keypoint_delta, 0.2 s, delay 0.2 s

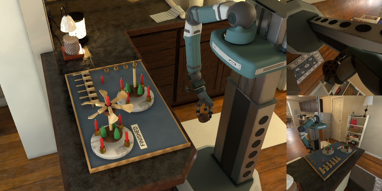R 325 1302 1348, -24 53 -82, 91 42 0, 35, tips 15 13 124, 15 80 125, 6 45 63. Base. Camera 2008, -1 65 76, 100 1 0

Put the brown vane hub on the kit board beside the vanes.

R482459534511515507480506511t502528495i503473494m500500500 B500500500
